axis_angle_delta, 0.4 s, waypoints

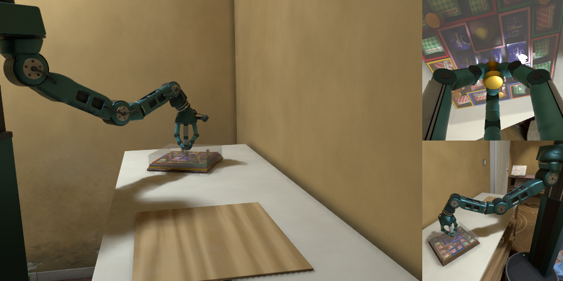R 670 -166 883, -5 1 -100, -89 44 5, 11, tips 0 -14 152, 13 8 152, -10 6 152. Base. Camera -727 -1144 1214, 84 51 -18, 52 -86 -3

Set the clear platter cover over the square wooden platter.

position: 2.0 -2.5 0.0; rotation: -0.50 -0.53 0.69 0.7; gripper: 2.0; thumb: 0.1 2.6 -1.5; index: -3.1 -2.2 -2.6; middle: 3.0 -1.6 -2.4
base: 0.0 0.0 0.0
